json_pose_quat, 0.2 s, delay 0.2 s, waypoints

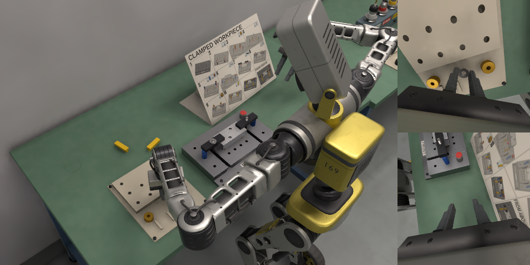R 351 -259 150, 4 50 -86, 100 -8 0, 41. L 308 399 40, 0 -1 -100, -58 -82 0, 24. Base. Camera -303 875 1185, 48 -48 -74, -71 -71 1
{"right": {"position": [0.351, -0.259, 0.150], "rotation": [0.177, -0.709, -0.656, -0.190], "gripper": 0.041}, "left": {"position": [0.308, 0.399, 0.040], "rotation": [0.002, 0.953, -0.304, 0.002], "gripper": 0.024}, "base": [0.000, 0.000, 0.000]}

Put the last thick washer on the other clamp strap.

{"right": {"position": [0.351, -0.258, 0.150], "rotation": [0.177, -0.708, -0.656, -0.191]}, "left": {"position": [0.312, 0.324, 0.087], "rotation": [-0.001, 0.921, -0.389, 0.001], "gripper": 0.000}, "base": [0.001, 0.000, 0.000]}
